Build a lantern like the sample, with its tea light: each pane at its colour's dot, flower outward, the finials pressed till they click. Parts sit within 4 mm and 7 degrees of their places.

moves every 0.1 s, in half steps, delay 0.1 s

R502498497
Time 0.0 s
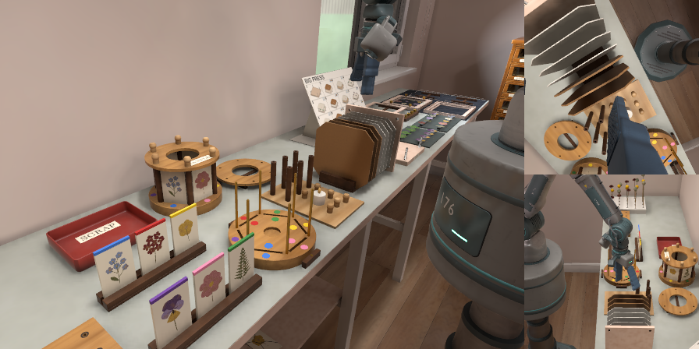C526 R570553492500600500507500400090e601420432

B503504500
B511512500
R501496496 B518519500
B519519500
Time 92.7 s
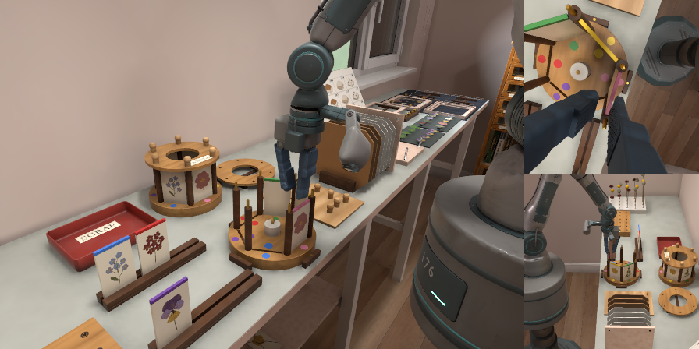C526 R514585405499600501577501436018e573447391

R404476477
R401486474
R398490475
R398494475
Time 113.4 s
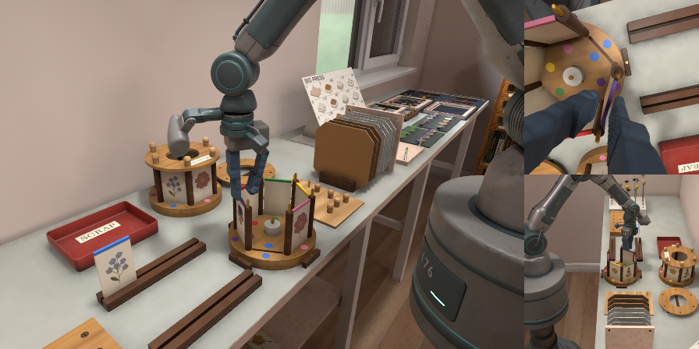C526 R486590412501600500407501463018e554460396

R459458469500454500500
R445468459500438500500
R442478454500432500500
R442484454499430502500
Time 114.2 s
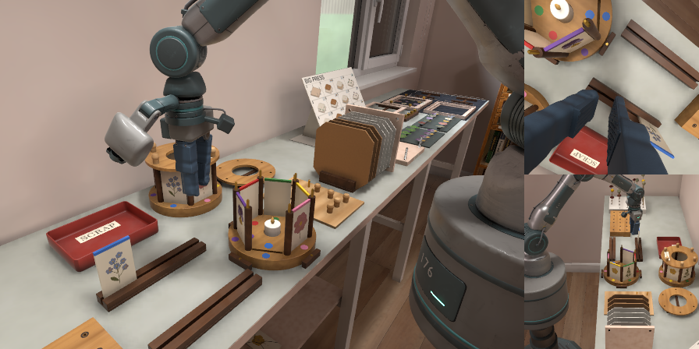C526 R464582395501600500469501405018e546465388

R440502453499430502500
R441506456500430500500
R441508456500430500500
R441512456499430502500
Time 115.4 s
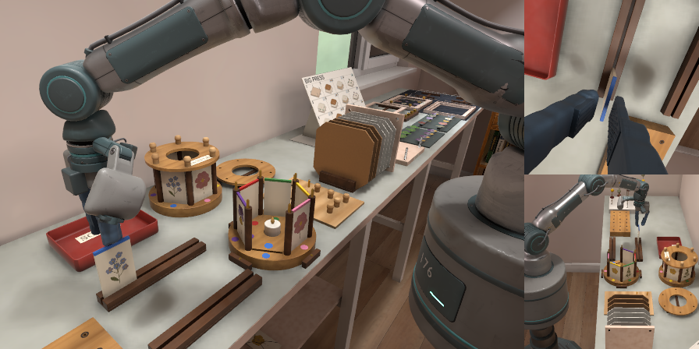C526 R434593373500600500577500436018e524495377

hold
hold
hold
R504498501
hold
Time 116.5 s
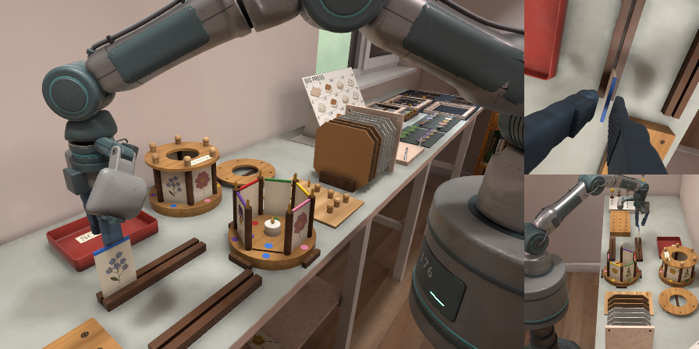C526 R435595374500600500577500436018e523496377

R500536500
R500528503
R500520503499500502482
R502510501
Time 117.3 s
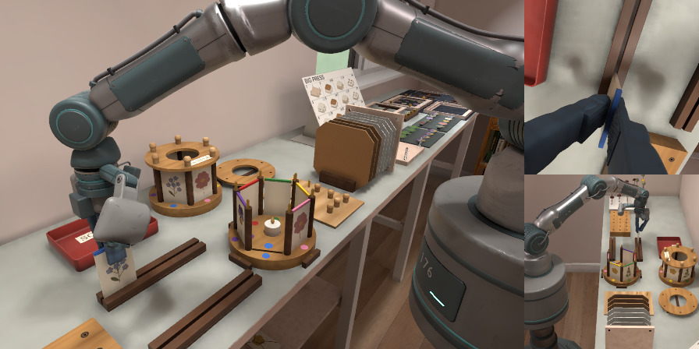C526 R434604374500600499578499437004e522500378

R504452501
R512434504500504500500
R526428508500510500500
R549428517500522500500
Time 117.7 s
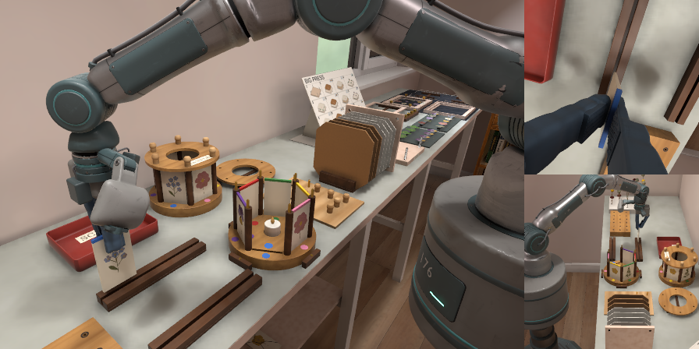C526 R435596374500600499577500436004e524495378

R570432525501530498500
R583438531501534498500
R587444532501538498500
R591450534500538497500
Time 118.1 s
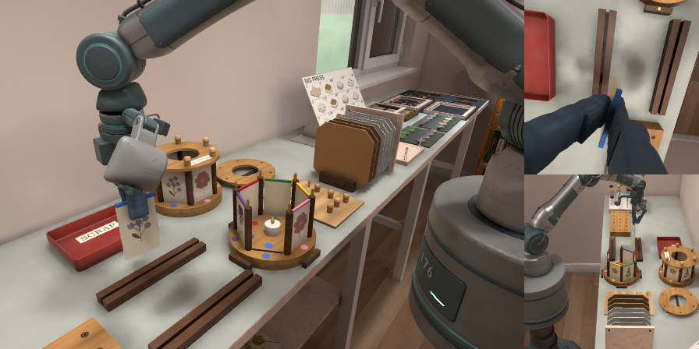C526 R448582379499600500563500422004e535477380

R592454533498538499500
R594458534500540500500
R594460534501540498500
R594464534501540498500
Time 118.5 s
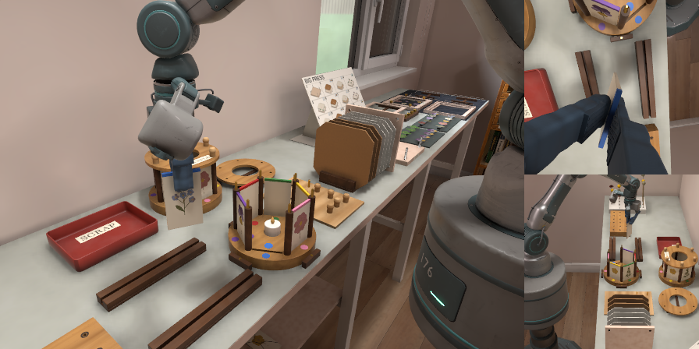C526 R469571388499600500534500406004e555457384

R595466535500540497500
R597472536500542497500
R595478535501542498500
R587492532501538498500
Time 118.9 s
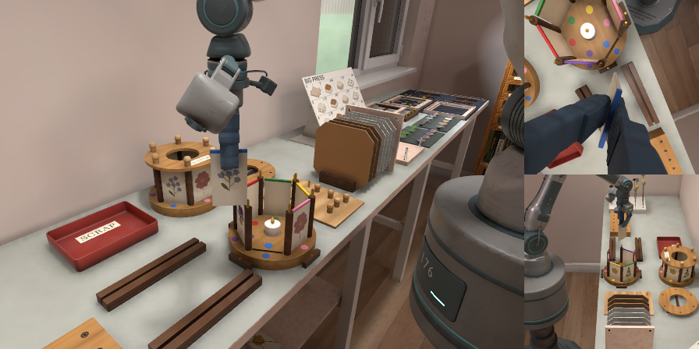C526 R489565395499600499503499400004e571447387

R575504526501532498500
R547516516501520498500
R523522506
R507516500500502500500
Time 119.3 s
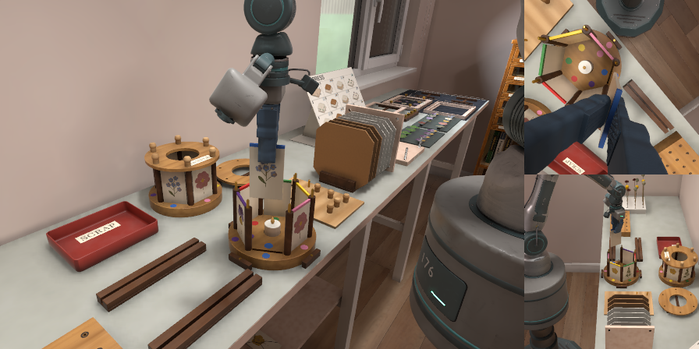C526 R502566400500600500484500401004e577445387

hold
R503496500500500500500
hold
hold
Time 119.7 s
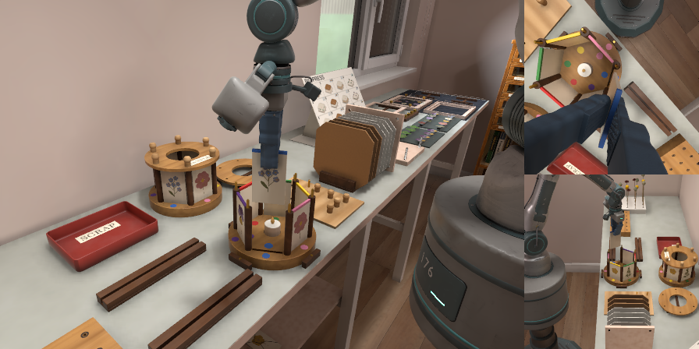C526 R502569400500600500483500401004e577445388

hold
hold
R503510500
R503522500499500502500
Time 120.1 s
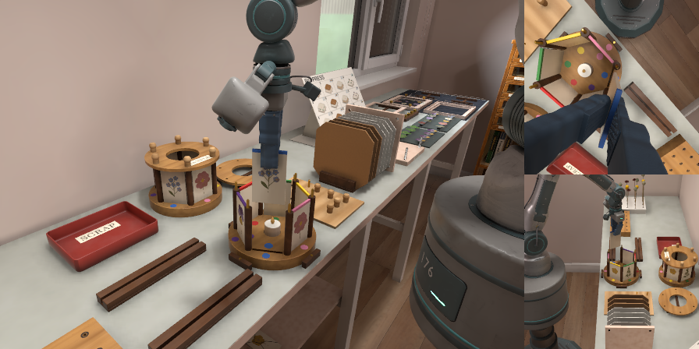C526 R502569401500600500484500401004e576445388

R503532500
R503540500
R503564500
R501586498
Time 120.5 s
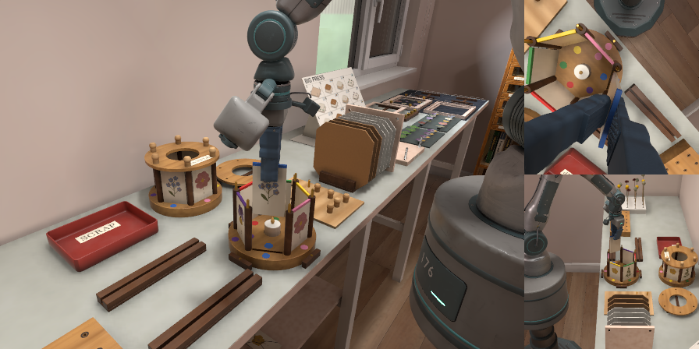C526 R502580401500600499484499401004e570448389

R501588498
R503574500
R504552501
R504536498
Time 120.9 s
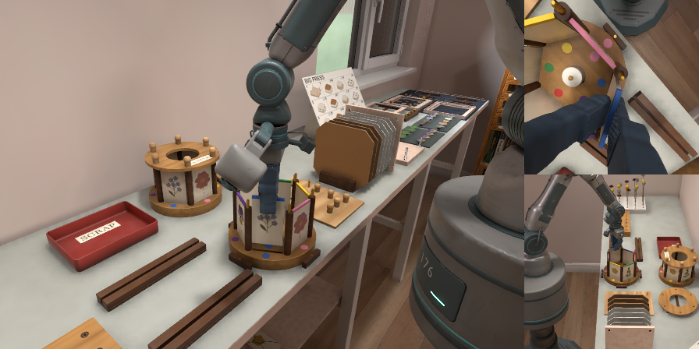C526 R502597401500600499484499401004e559455391

R504526498
R503522500
R502512501503500500500
R502502501503500500510
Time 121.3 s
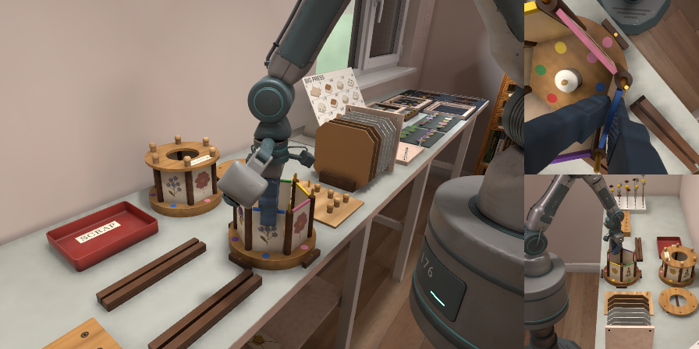C526 R502602401500600500483500401004e555458392

R503496500503500500503
hold
R503498500502500501500
hold
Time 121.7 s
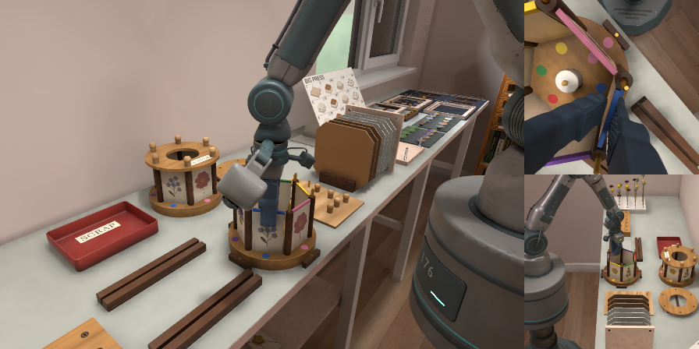C526 R503602401500600501483501401008e555458391

R501498498
hold
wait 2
R503496500
R503492500
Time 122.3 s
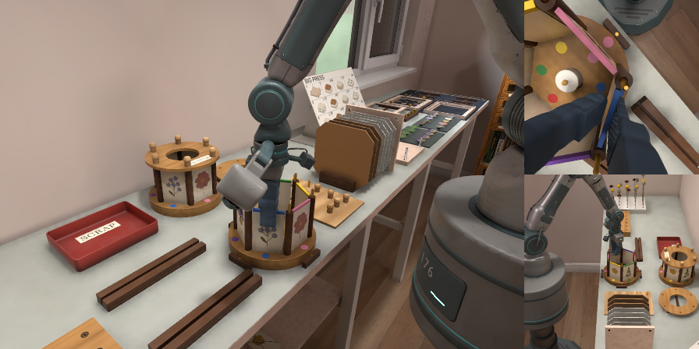C526 R502602401500600501483501401008e555458391

R503488500
R503486500
R501480498
R501476498
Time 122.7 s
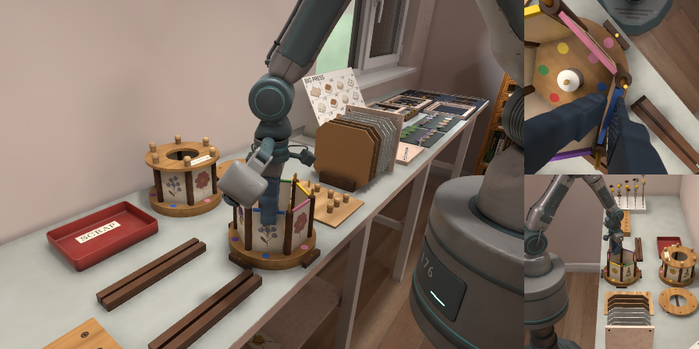C526 R503600401500600501483501401008e556457391

R501470496
R501466496500500500540
R501460496500500500540
R500458503500504500540
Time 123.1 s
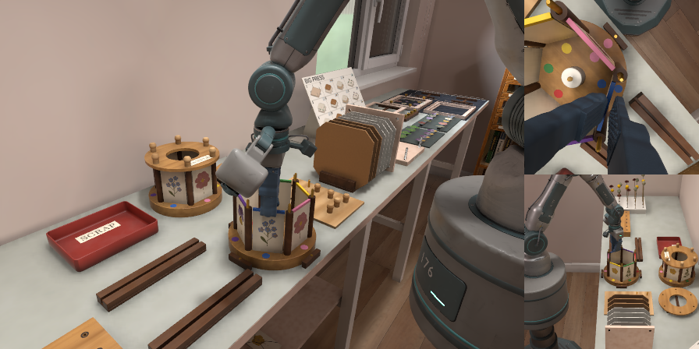C526 R502593400500600501483501401008e562453390

R499460533500518500540
R496464568500534500540
R496476593498544499540
R496486603500548500530
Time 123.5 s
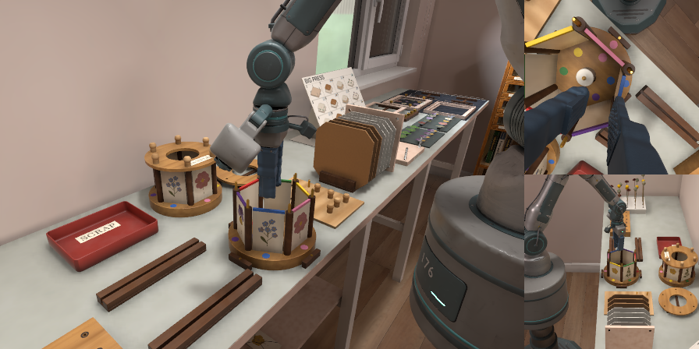C526 R502586407500600501471501404042e565451393

R494496606500550500500
R494500606501552498500
R494504606503550500500
R495508604502550501500
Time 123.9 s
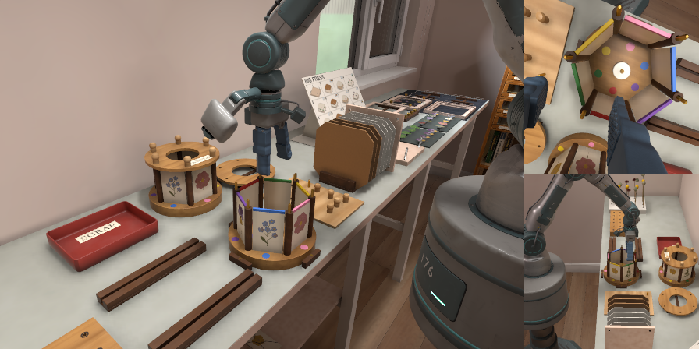C526 R500585430501600499438500422072e563454403

R498510604502550501500
R495512604502550501500
R495516604503550500500
R495520604503550500500
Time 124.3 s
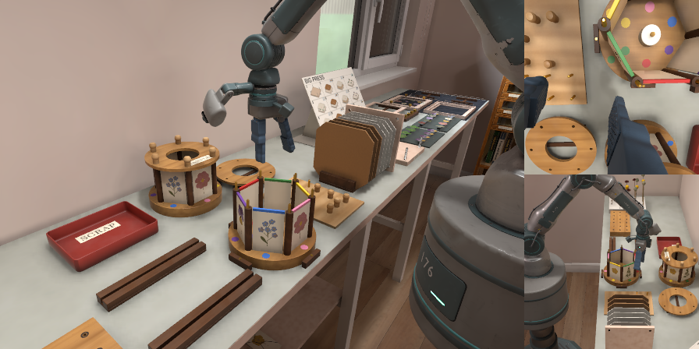C526 R499588456500600499411500454072e560463419

R494524603502548501500
R495528601503548502500
R496532600503548502500
R494536599502546501500
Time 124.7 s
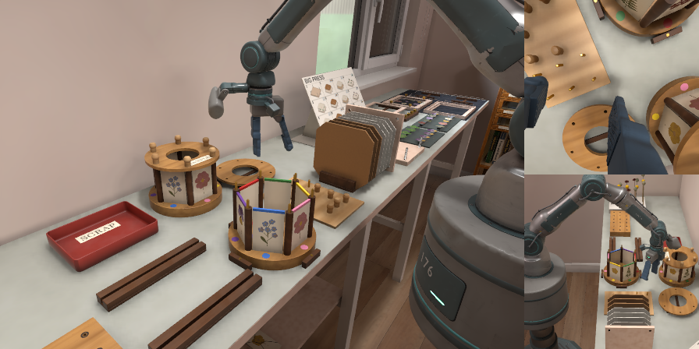C526 R497593476500600499401500485072e557471428

R494544596502544501500
R496554590503542500500
R498566577503538500500
R496572561503530502500
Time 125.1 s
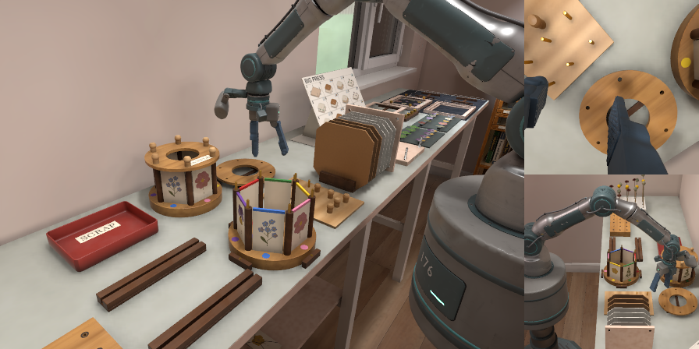C526 R496603497500600499402501519072e554486442

R498562535503518502500
R500542514
R502520501
R501504498502500501500
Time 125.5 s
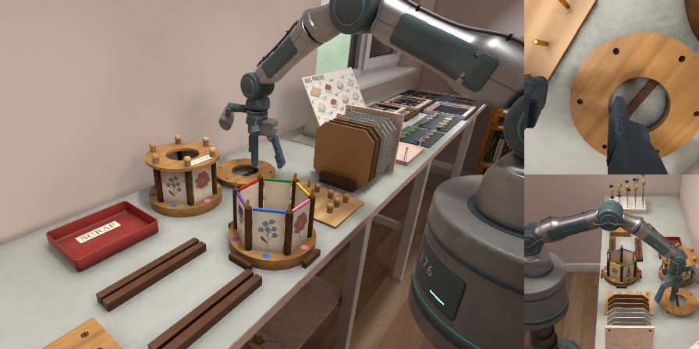C526 R495617506500600500406500534072e551500449

hold
hold
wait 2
R501496496
hold
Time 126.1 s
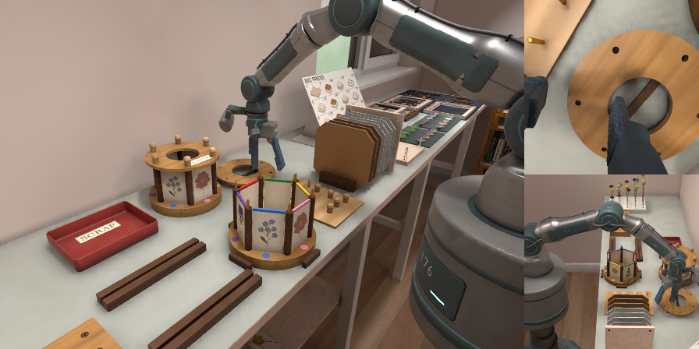C526 R495617506500600500406500534072e551500449

hold
hold
R501508498
R502520497
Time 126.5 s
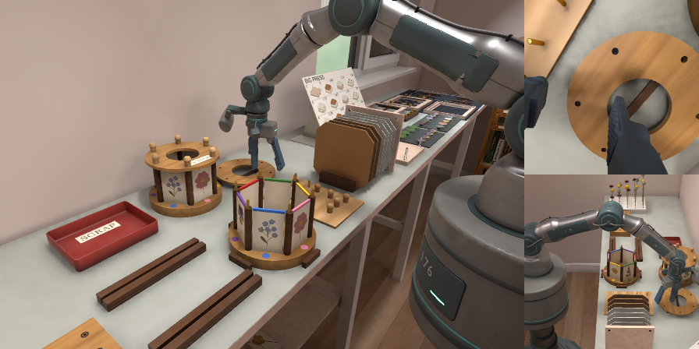C526 R495618506500600500406500534072e551500449

R504526498
R504524498
R504520498
R505514496
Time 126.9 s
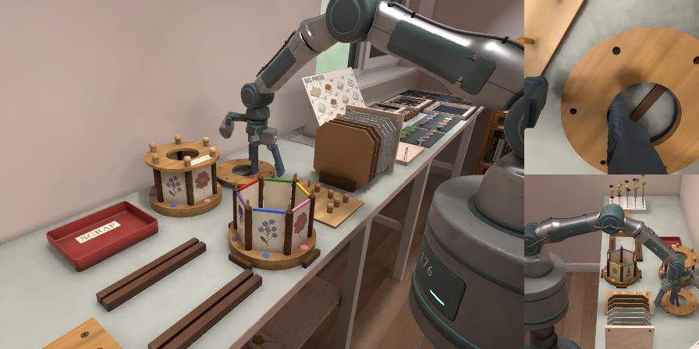C526 R495624506500600500406500534072e550504450

R504506498
hold
hold
R502496497500500500460
R502496497500500500460
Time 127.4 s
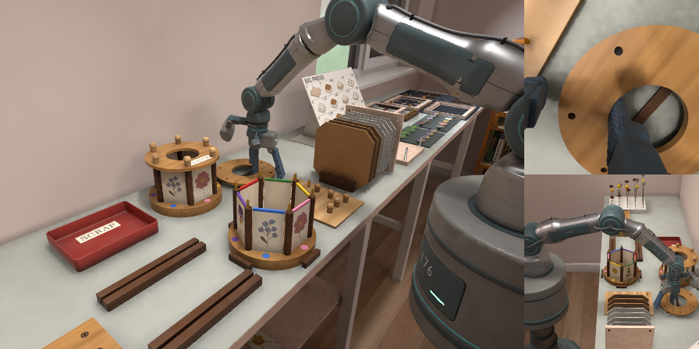C526 R495625506500600500406500534072e550504450

R501496498500500500460
hold
R503496500500500500460
R504496498500500500490
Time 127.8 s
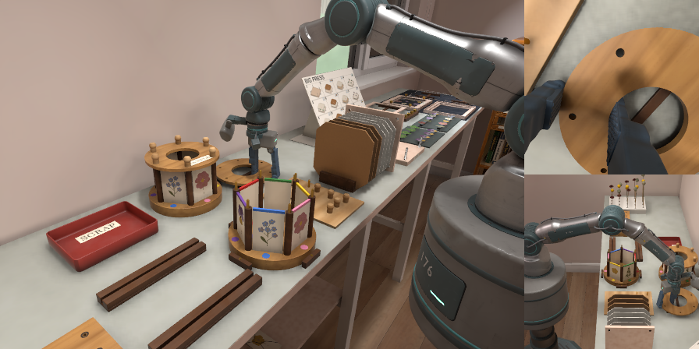C526 R495625506500600500406500534054e550504450

R502492497502500501490
R502470497502500501490
R501442498
R501414498
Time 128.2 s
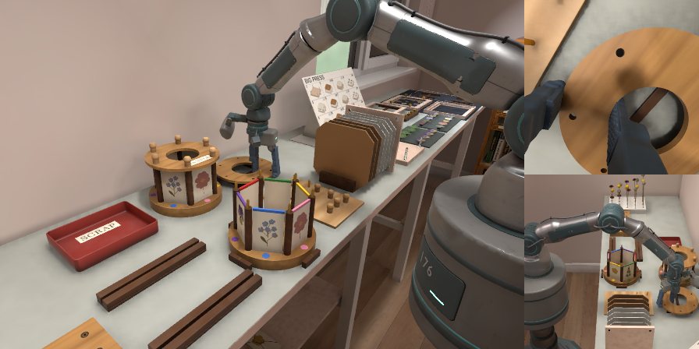C526 R495619505500600501406499534054e551500449

R502394497
R503384495
R504386488
R508398464
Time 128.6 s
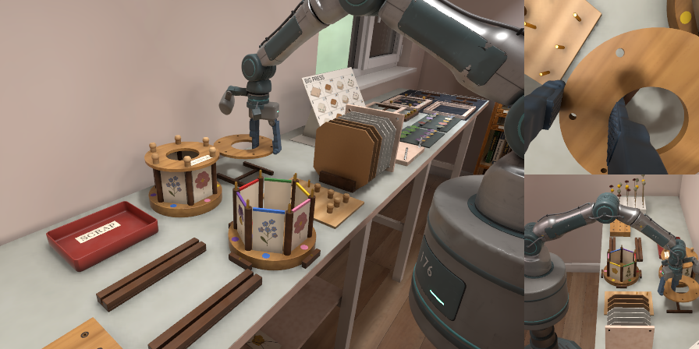C526 R496600505499600501406499534054e554490445

R514410439
R520426416
R522442403
R523458397498500499500
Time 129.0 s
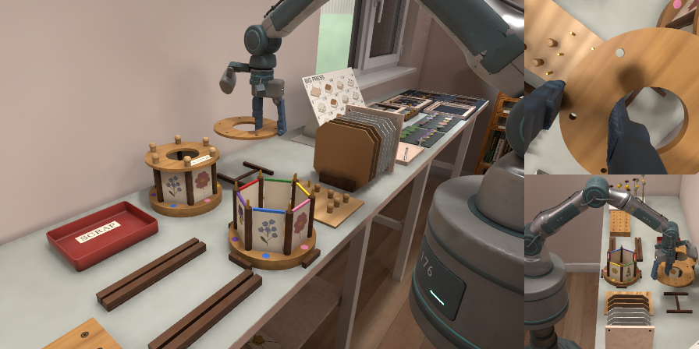C526 R499582491499600501406499534054e560473435

R524466392
R525474391
R526480389
R526486389
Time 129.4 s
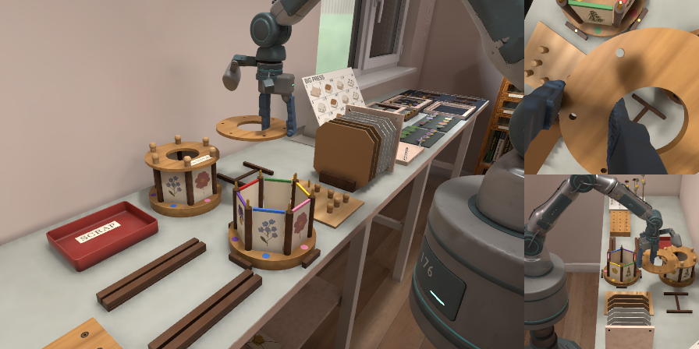C526 R504576469500600501406499534054e566459421

R525490388
R525494388
R525500388
R526506389
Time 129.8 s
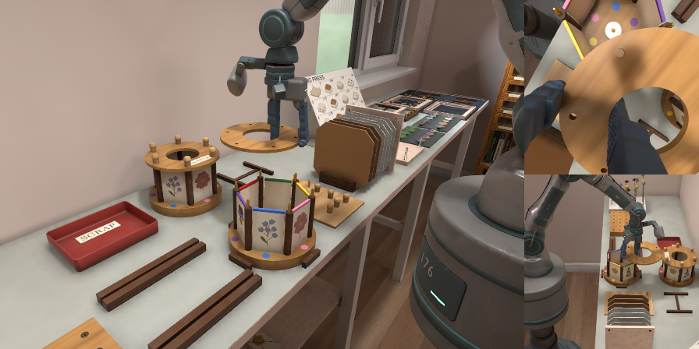C526 R509575442500600501406500534054e574449405

R525510391
R525520395
R522528406
R514530434
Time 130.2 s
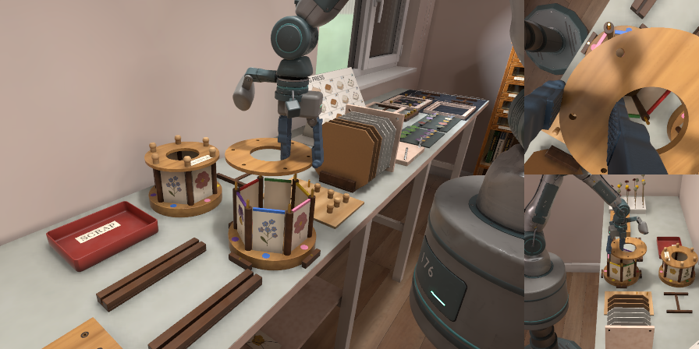C526 R514579422500600501406500534054e576446398

R508528464
R505516486
R502504497
hold
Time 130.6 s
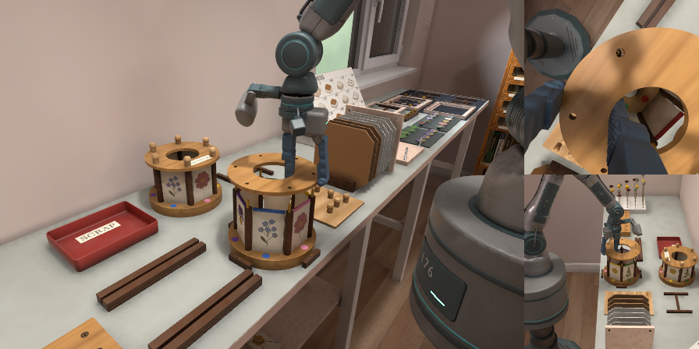C526 R515584416500600500406500534054e574447395

hold
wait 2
R502508497
R504518498499498502500
R504526498
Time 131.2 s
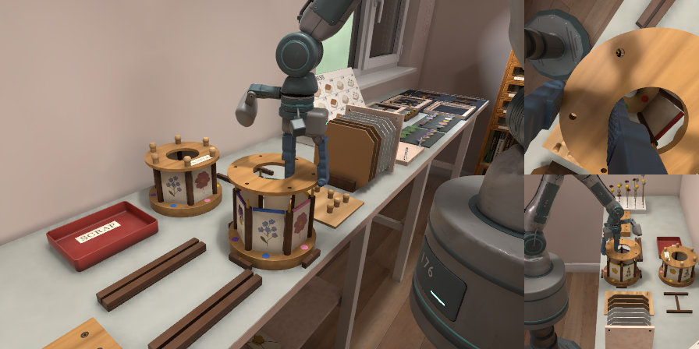C526 R515585415500600500406500534054e573448396

R503528500
R501528498
R501526498
R502522497
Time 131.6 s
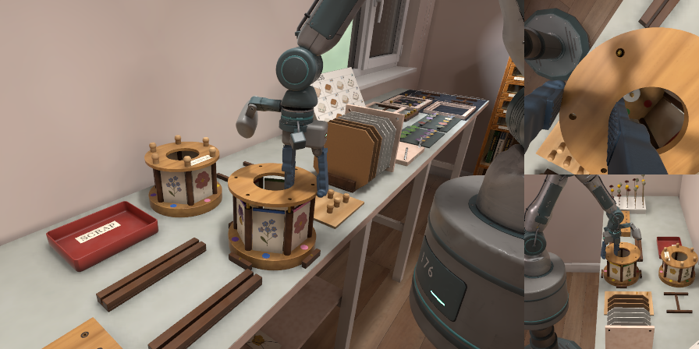C526 R515591416500600499406500533054e569450397

R504518498
R503508500
hold
hold
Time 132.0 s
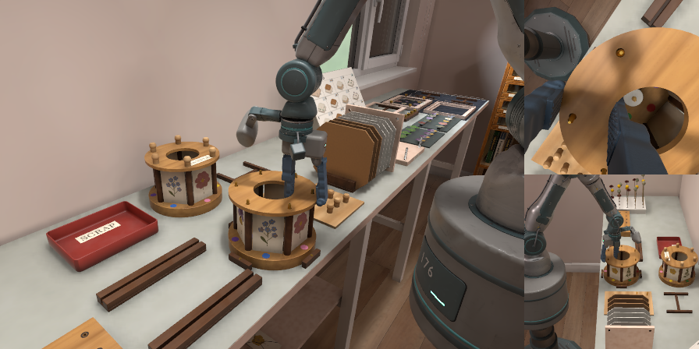C526 R515595416500600499406500533054e566452398

R501498498500500500518
hold
hold
hold
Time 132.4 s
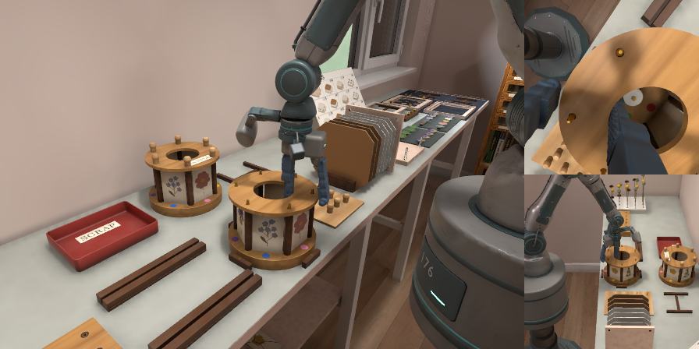C526 R515596416500600499406500533070e566452398

R502494497
R501474498
R499454502500500500460
R503442507500500500460
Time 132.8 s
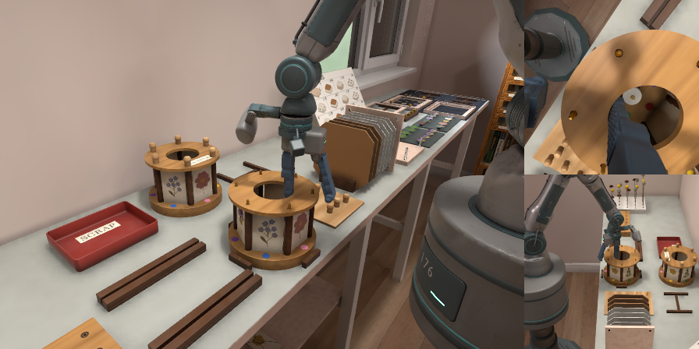C526 R515591416500600499406500533072e569450397

R512446514500498500460
R531466536500496500473
R549488559500496500500
R560512574501496498500
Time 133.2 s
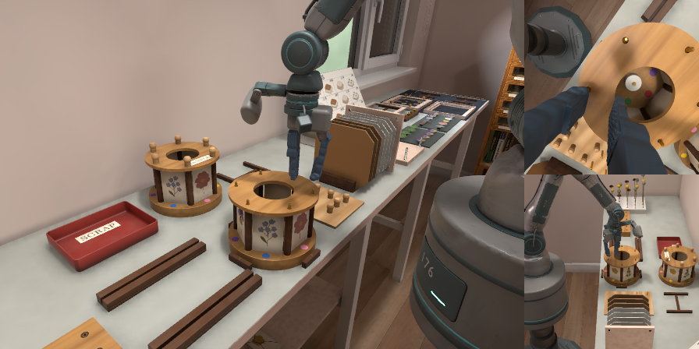C526 R519583421500600499405500531029e576446397

R561528577503496500500
R560542574503496500500
R558550570500494500500
R555562565
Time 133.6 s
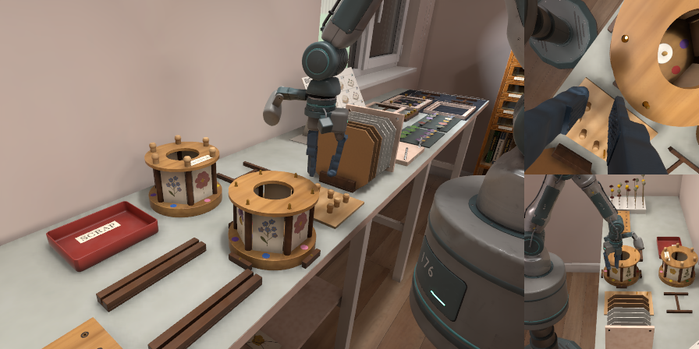C526 R532590438500600499404500528029e578447406

R549570559503496500500
R538576546
R529578532503498500500
R519564518
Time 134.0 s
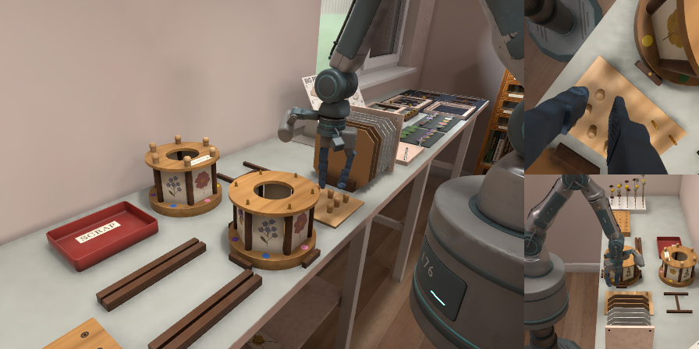C526 R541606450500600499403500526029e573455420

R510542507
R504518501
hold
R501498498
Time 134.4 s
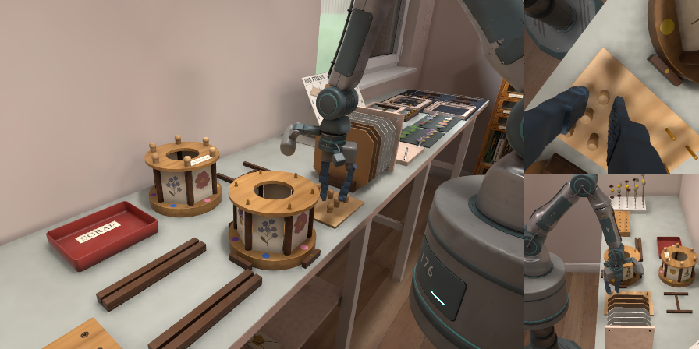C526 R542614452500600500403500525029e569461427

hold
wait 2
R503510500
R503524500
R503530500
